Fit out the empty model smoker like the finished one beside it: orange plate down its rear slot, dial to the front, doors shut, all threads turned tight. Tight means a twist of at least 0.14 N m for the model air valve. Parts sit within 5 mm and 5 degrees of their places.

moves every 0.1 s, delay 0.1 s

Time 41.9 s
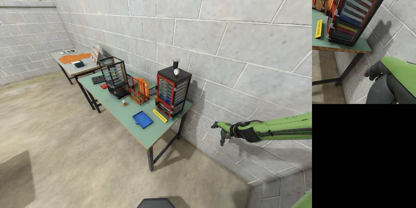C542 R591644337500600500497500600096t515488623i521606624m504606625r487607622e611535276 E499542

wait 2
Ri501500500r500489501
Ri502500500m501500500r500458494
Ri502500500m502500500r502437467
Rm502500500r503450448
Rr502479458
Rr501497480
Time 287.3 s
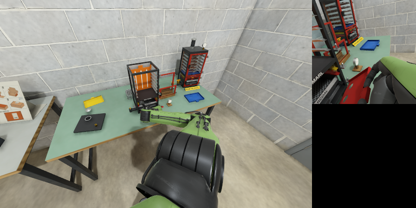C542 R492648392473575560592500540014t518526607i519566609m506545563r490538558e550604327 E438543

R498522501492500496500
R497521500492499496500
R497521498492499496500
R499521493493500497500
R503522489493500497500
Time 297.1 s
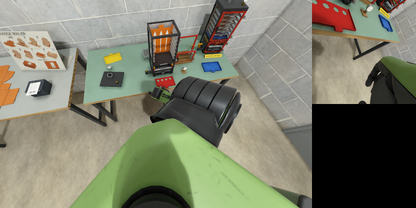C565 R522685334513594469571513569019t516523606i517571607m506543574r490540566e558621290 E448565

hold
B501500498
B505500489
B512500472
R500500500500500500500 B519499453
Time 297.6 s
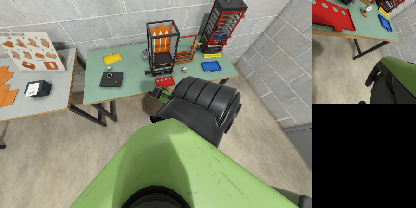C565 R522685335513594469571513569019t516523606i517571607m506543574r490540566e557621290 E448565

B525498437
B528498429
B529498429
R501500500 B526498434
B521498445
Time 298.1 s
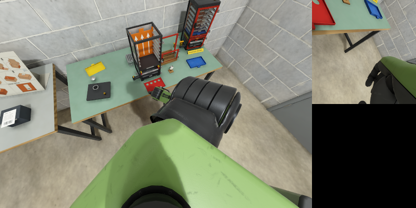C565 R522685334513594469571513569019t516523606i517571607m506543574r490540566e558621290 E448565

B514499463
R500499500 B507499484
B508499493
R499499500 B517499491
B531499482
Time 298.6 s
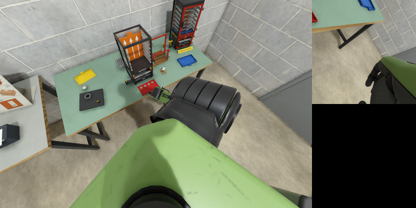C564 R522685335513594469571513569019t516523606i517571607m506543574r490540566e558621290 E448565

B543498474
R498501502 B554498467
B561497463
B566497460
R500500500 B568497458
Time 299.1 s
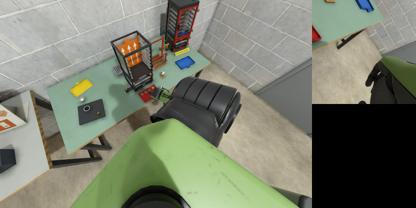C565 R522685334513594469571513569019t516523606i517571607m506543574r490540566e560621289 E448565

B568497459
B565497460
B560498464
B552498470
B541499475
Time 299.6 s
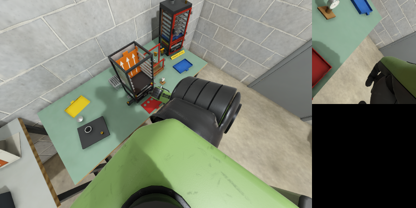C565 R522685334513594469571513569019t516523606i517571607m506543574r490540566e560621288 E448565

B529499482
R501499499 B516499491
hold
hold
hold
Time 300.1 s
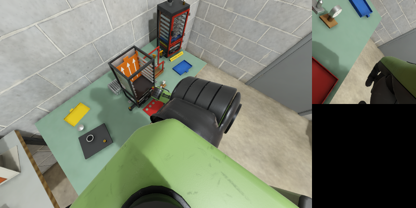C565 R522685334513594469571513569019t516523606i517571607m506543574r490540566e558621290 E448565

hold
hold
hold
hold
hold
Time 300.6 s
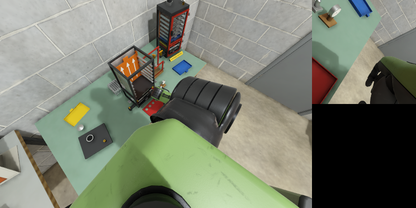C565 R522685334513594469571513569019t516523606i517571607m506543574r490540566e558621290 E448565

R498504501499494502500 B500500500
R496509502499487505500
R494514502498478508500
R491516501498472510500
R489516500499468510500
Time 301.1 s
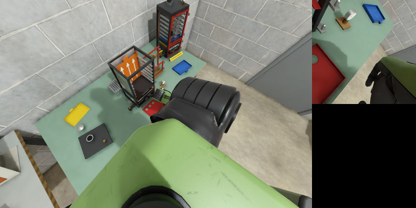C565 R520689335513594469553520583019t516523606i517571607m506543574r490540566e560620288 E448565

R488514499501467510500
R488512498502466510500
R487509496503466510500
R487507494505466509500
R487504493506466509500
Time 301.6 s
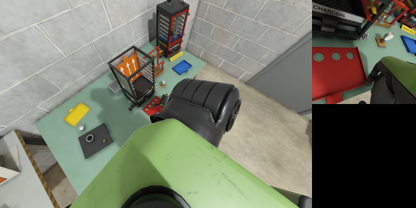C565 R514695335512597479494522597019t516523606i517571607m506543574r490540566e568617283 E448565

R488502491508466509500
R488499490509467509500
R488496488510469508500
R489494488511472508500
R492494490509478506500
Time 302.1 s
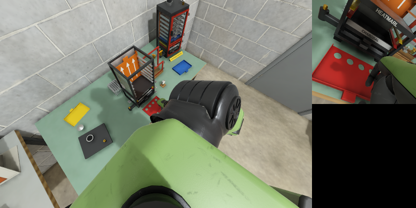C565 R508695331505600500439503579019t516523606i517571607m506543574r490540566e575611279 E448565

R495496493507486504500
R497497496504492503500
hold
hold
hold
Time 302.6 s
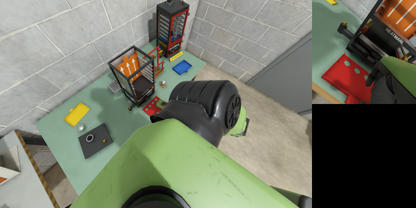C565 R505694328498600509425493566019t516523606i517571607m506543574r490540566e579609277 E448565

R500507500
R500515500501500499500
R499519500
R499519500501500499500
R499518500
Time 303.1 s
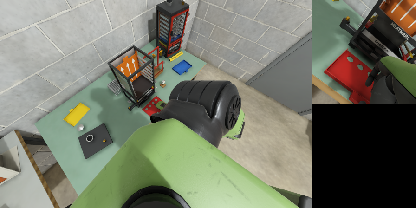C565 R505699329499599510425493566019t516523606i517571607m506543574r490540566e576612275 E448565

R499517499
R499511499
hold
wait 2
Rt501505500i501495500
hold
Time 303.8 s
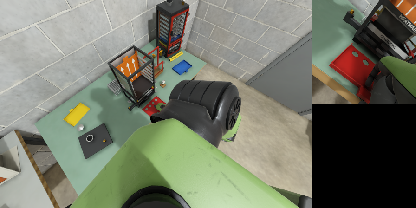C565 R505705328500599511425493566019t516523606i517571607m506543574r490540566e571615273 E448565

Ri501495500
Rt500502500i500495500
Ri500495500
Rt500502500i500495500
Rt500503500i500495500
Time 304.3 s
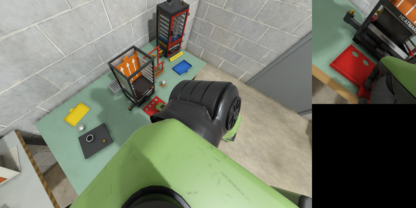C565 R505705328500599511425493566010t517528607i518563608m506543574r490540566e571615273 E448565

Rt500504500i500501500
Rt500501500i500499500
Rt501505497i501493497m500500499r500500499
Rt502511494i503487493m500500497r500500497
Rt502516491i503484490
Rt501515492m500500497r500500497
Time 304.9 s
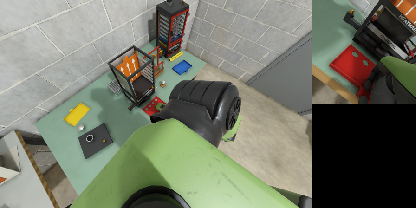C565 R505705328500599511425493566006t518531606i518560608m506543573r490540565e571615273 E448565

Rt501517491i502483490m500500497r500500497
Rm500500497
Rm500500497r500500497
hold
Rm500500498r500497499
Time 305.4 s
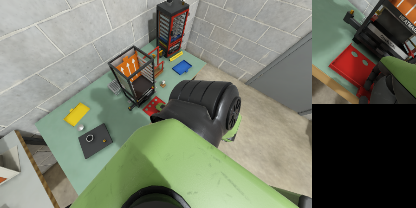C565 R505705328500599511425493566005t517532607i518560608m506543568r490541560e571615273 E448565

hold
hold
hold
hold
hold
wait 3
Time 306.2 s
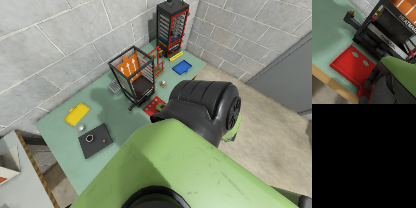C565 R505705328500599511425493566005t517532607i518560608m507543566r490538559e571615273 E448565

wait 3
R500501501
hold
hold
R501492500
R502482500499500501500
R503474501499500502500
R504471501498500503500
R505471501498500503500
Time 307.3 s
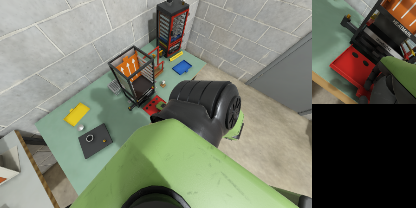C565 R506699328499600510426493566005t517532607i518560609m507543566r490538559e576612275 E448565

R504472501497500504500
R502473499496500504500
R500473497496500504500
R499477495496500503500
R499483495496500503500
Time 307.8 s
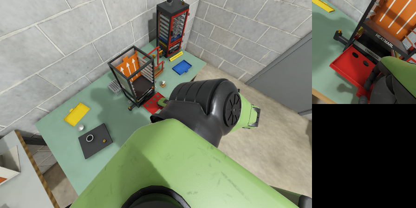C565 R508685328493600504426492567005t518532607i518560609m507543566r490538559e586599284 E448565

R499490497
hold
R499499500
hold
hold
hold
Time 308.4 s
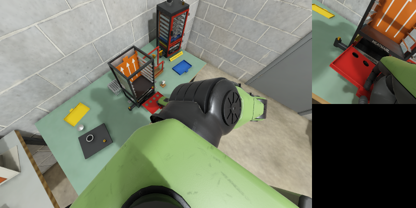C565 R507680326490600500426493567005t518532607i518560609m507543566r490538559e589594289 E448565

hold
R499499499
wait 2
R499500500
hold
B500500501
B500500507
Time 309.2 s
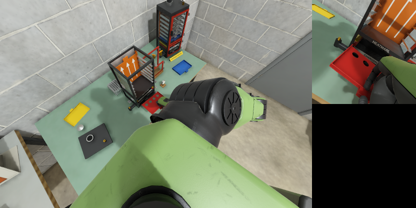C565 R507680326490600500426493567005t518532607i518560609m507543566r490538559e589594288 E448565

B500500515
B500500518
hold
hold
hold
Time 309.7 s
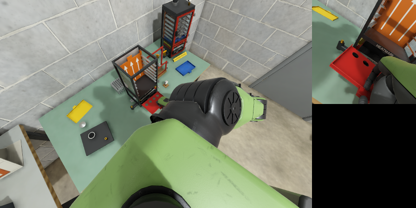C565 R507680326490600500426493567005t518532607i518560609m507543566r490538559e589594288 E448565

R500499503502499499500 B500500500
R499499506503499497500
R498499509504498496500
R498500509505498495500
R498500509504498495500
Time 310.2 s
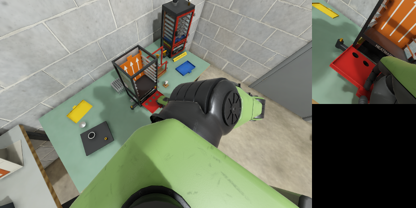C565 R507680329495600504424494565005t518532607i518560609m507543566r490538559e588595289 E448565

R498499507503499496500
R498499504502499498500
R499500502
hold
hold
hold
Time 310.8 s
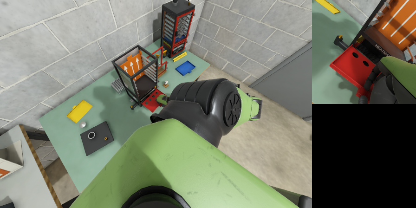C565 R507680331499600508423495564005t518532607i518560609m507543566r490538559e587597290 E448565

R498500501
R497500502501501500500
R497501503
R497501503501500501500
R497501502501500501500
R497500502501500501500
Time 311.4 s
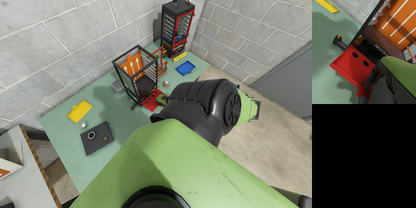C565 R506680332499600508423494564005t518532607i518560609m507543566r490538559e586598289 E448565

R498500503
R500500504
R500500504
R499500503
R498500503501501501500
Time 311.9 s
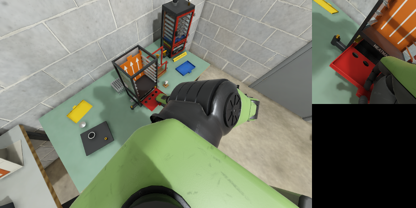C565 R506680334498600509423493564005t518532607i518560609m507543566r490538559e585598290 E448565

R497500503
R496500502
R496500502
R496500502501501501500
R496501503
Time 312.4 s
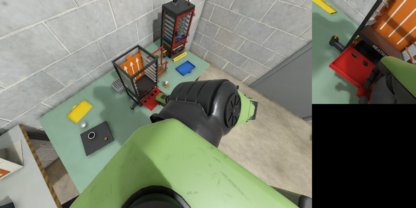C565 R504680335498599510424492565005t517532607i518560609m507543566r490538559e584599290 E448565

R496501502
hold
hold
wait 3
R495499502501501499500
R491498504502503498500
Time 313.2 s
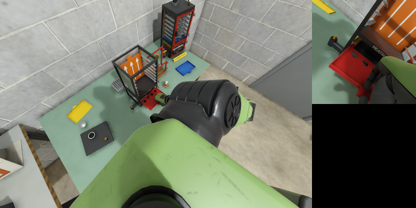C565 R503681336497599511425491565005t517532607i518560609m507543566r490538559e583601289 E448565

R487497506502503497500
R486498508502503497500
R484499511503503497500
R483500514503502497500
R483500515503501497500
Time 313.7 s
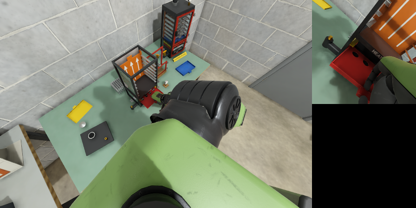C565 R498680339502599514427492568005t518532607i518560609m507543566r490538559e577608287 E448565

R484500514503501497500
R490499509
R496499504
hold
hold
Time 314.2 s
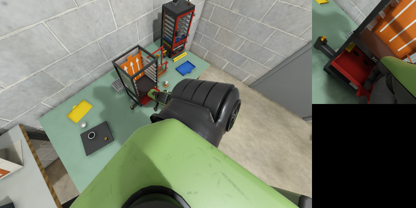C565 R492680344506598517428493569005t518532607i518560609m507543566r490538559e570615286 E448565

hold
hold
hold
R501499501
hold
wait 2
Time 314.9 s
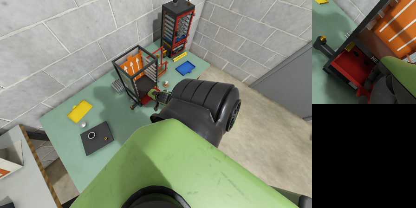C565 R492680345506598517428492569005t518532607i518560609m507543566r490538559e570615287 E448565

Rt501509496i502491495
Rt499500500i500499500
Rt500498500i500501500
Rt500497500i500503500
Rt500496499i499504499
Ri499505500m500500501r500500501
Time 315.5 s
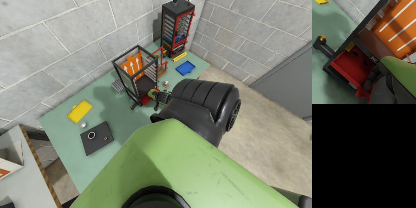C565 R492680345506598517428492569008t518530607i518562609m507543566r490538559e570615287 E448565

Rt500499500i499504500m500500504r500501503
Ri499504500
Ri500504500m500500502
hold
Ri499505500
R498499500
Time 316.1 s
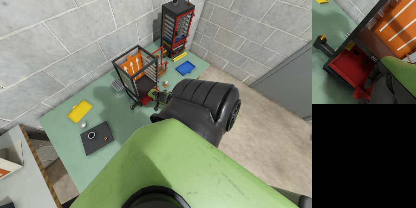C565 R492680345506598517428492569012t518527607i518565608m506543569r490539562e570614287 E448565

hold
R497495500
R497488500i499505501
R497485500
R496488501501500501500
hold
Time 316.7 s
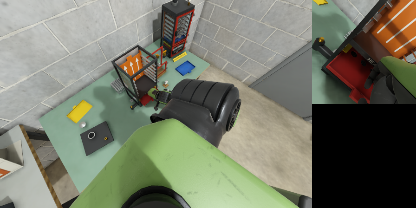C565 R492677345506598518428492569012t518527607i517565608m507543569r490539562e571613288 E448565

Ri499506501
hold
R497500501500499502500t500506499i500496500m500500505r500502504
R497502501501498504500i501495500
R498504501501496507500i501495500r500501503
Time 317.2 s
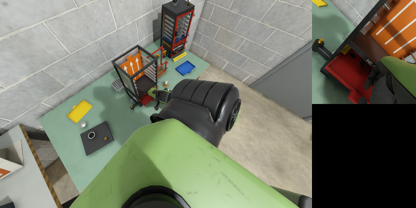C565 R492676346504598519427490568007t518530606i518562608m507543572r490540564e572612289 E448565

R500506500501494509500t500502500i501495500
R502506499501493511500i501495500
R504504497501492511500t500502501i500495500
R506502496501492511500t500503500i500495499
R507501494500492511500t500504500
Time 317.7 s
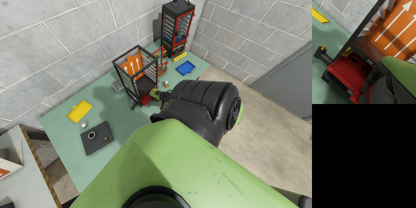C565 R492679345485597521423476559000t518534607i519554608m507543574r490540566e577608290 E448565

R507500493499492511500t500504500
R508499492499491511500t500504500i500499500
R510498491499491511500t500504500
R511496490498491512500t500505499i500499500
R511496491498491511500t501504498i501496498m500500499
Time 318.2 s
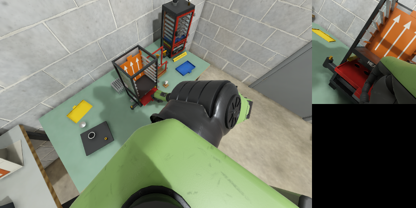C565 R495678341464592515421461547000t518540607i519552608m507543574r490540566e582602292 E448565

R510497494500493511500t501502498m500500497r500500497
R507500500502495510500t500502498
R503504506505498510500m500500497r500500497
R501506510506499509500m500500497r500501498
R501507509507500509500t500502499r500501498
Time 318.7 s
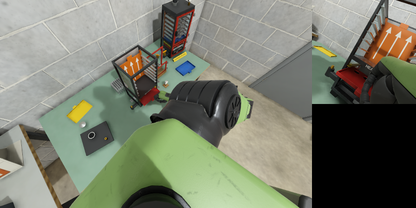C565 R498678341446583514426445538000t517540606i520551608m507543571r490540563e582601292 E448565

R501506508507500509500i500498499m500501498
R500506506507500510500
R500505504507501510500
R500505502507501509500
R500505500507501509500t500502499
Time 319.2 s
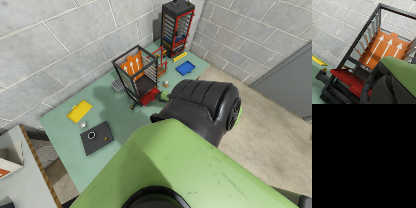C565 R498680344433570524436429531000t517540606i519551608m507544568r490541561e575610289 E448565

R499504498507501509500i500499499
R499504496508501509500t500501499
R498503495508501509500i501499499
R498503493507501510500
R497502492507501510500
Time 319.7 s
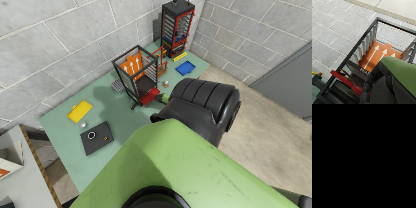C565 R498682343423555534450416521000t517539606i520551607m507544568r490541561e565618287 E448565

R497502491507502509500
R497501493506502508500
R497502496505502507500i500498499
R497503500504502506500
R497503503502502504500t501502499
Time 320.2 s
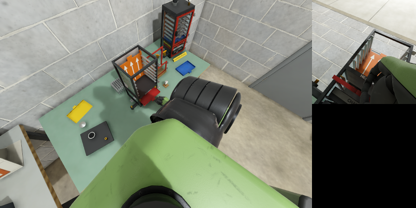C565 R496682340418539542464408513000t517539606i520551607m507544568r490541561e554624286 E448565

R496503504502502504500
R495501504502502504500
R492500505502502503500t500502499
R489498509501501502500
R485496513501501501500
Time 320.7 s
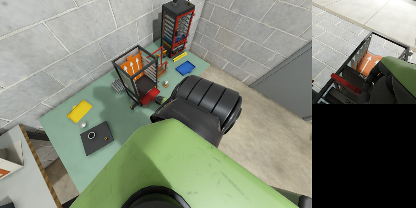C565 R493683343417532546470405511000t518539606i520551607m507544568r490541561e544627290 E448565

R484496515
R485498515500502500500
R486500514
R485500514499503500500
R486500513
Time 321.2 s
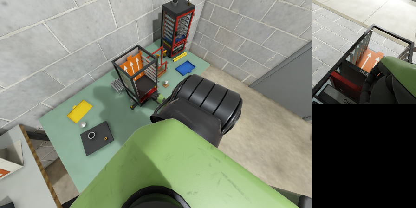C565 R486681350418531548471405512000t518539606i520551607m507544568r490541561e539627294 E448565

R486500513499502501500
R490500510500502501500
R494500505500501500500
Ri500499500
hold
